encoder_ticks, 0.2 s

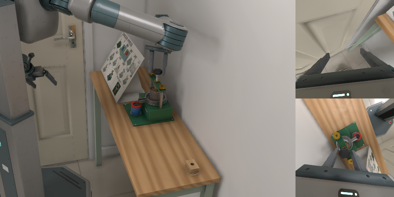R joints 57 68 -74 114 73 -81 29, 489 -409 249, 0 0 -100, -30 96 0, 54. L joints -31 28 -23 114 -18 -48 -101, 317 284 -12, 58 6 -81, 47 -84 27, 128. Torso joints 930. Base. Camera -865 -1281 1059, 71 48 -52, 59 -81 5
2695,2820,1205,3346,2878,1122,2373,54,1690,2366,1789,3347,1839,1499,901,128,930,0,0,2048

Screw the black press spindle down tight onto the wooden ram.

2718,2823,1175,3347,2880,1133,1974,54,1690,2366,1789,3346,1839,1499,901,128,930,0,0,2048
